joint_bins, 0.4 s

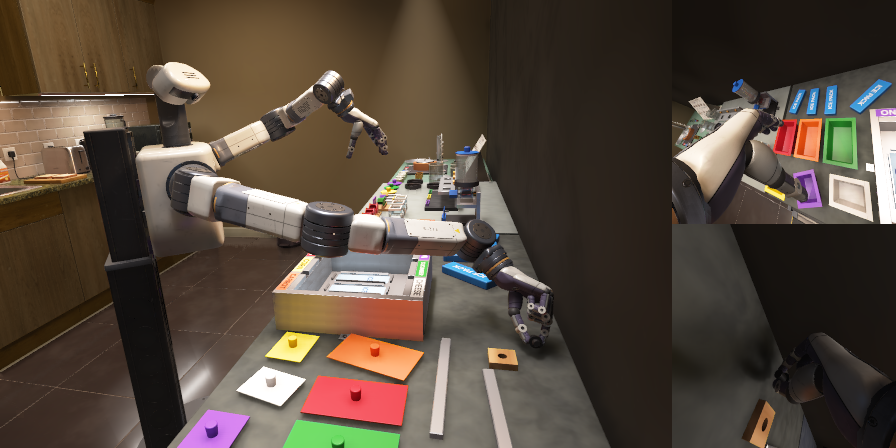R joints 74 50 -83 44 34 -64 31, 635 -677 814, -33 -53 -78, 84 -54 1, 3, tips 15 34 124, 16 59 126, 7 45 63, -10 43 56, -22 41 51. L joints 109 8 -77 80 70 -96 69, 582 -52 1124, 0 0 -100, -100 0 0, 96, tips 15 12 123, 21 -106 124, 4 -106 125, -13 -107 122, -28 -104 102. Torso joints 602. Base. Camera 34 -1250 1282, 33 90 -27, 93 -36 -6

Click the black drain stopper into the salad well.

137 150 134 206 146 91 168 0 128 130 127 128 127 127 128 128 129 128 128 129 129 128 129 128 128 128 128 128 128 128 255 128 128 128 128 128 128 128 128 128 128 128 128 128 128 128 128 128 128 128
